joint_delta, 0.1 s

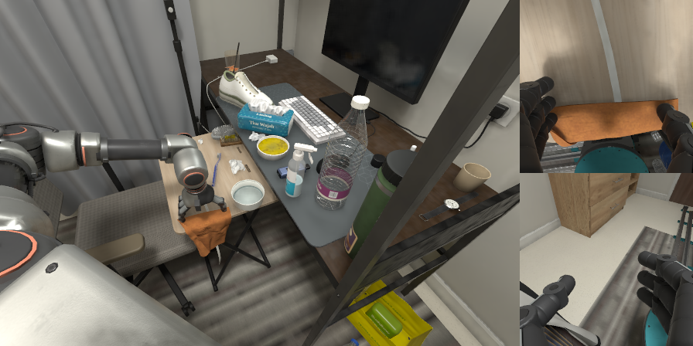R joints -43 83 -35 138 82 -80 -43, -77 -390 671, -90 16 -41, 11 98 14, 70, tips 0 -45 145, 23 43 146, 0 43 146, -23 43 146. L joints 59 71 -84 106 -117 70 -13, 453 425 666, 12 13 -98, 60 -80 -3, 114, tips 0 67 145, 23 -64 146, 0 -65 147, -23 -65 147. Torso joints 580. Base. Head 28 45. Camera 121 38 1312, 63 33 -71, 47 -88 0

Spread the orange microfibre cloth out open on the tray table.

R500500500501501500501501t500500500i500500500m500500500r500500500 L495489500514492521557503t500503500i500499500m500499500r500498500 B500500500 E499500
